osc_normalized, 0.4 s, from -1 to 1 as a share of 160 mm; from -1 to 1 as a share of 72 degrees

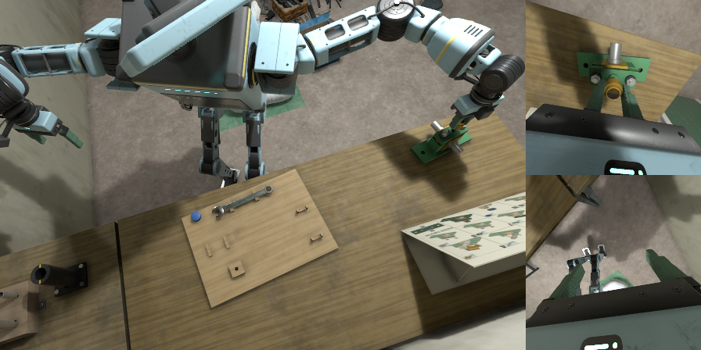R 353 -355 247, 0 0 -100, 0 -100 0, 110. L 88 802 138, 0 0 -100, -46 89 0, 29. Base. Camera 705 358 973, -40 -14 -91, -16 98 -8

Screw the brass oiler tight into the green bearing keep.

[0.000, 0.000, 0.000, 0.000, 0.000, 0.000, -1.00, 0.003, 0.009, -0.043, 0.000, 0.000, 0.000, 0.62, 0.000, 0.000, 0.000]
